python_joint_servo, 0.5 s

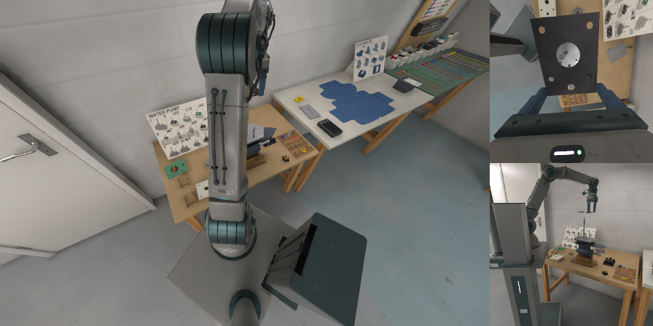R joints 62 24 -9 78 4 79 -125, 260 -499 498, 0 0 -100, 81 -59 0, 99. Torso joints 595. Base. Head -59 55. Camera -40 88 871, 30 -49 -82, -86 -51 0
arm.servo_j([1.085, 0.417, -0.153, 1.356, 0.065, 1.374, -2.175])
arm.gripper.move(0.099)
torso.move(0.595)
base.move(0.000, 0.000, 0.000)
head.move(-1.032, 0.958)

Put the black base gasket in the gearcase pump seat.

arm.servo_j([1.109, 0.422, -0.137, 1.421, 0.060, 1.306, -2.289])
arm.gripper.move(0.095)
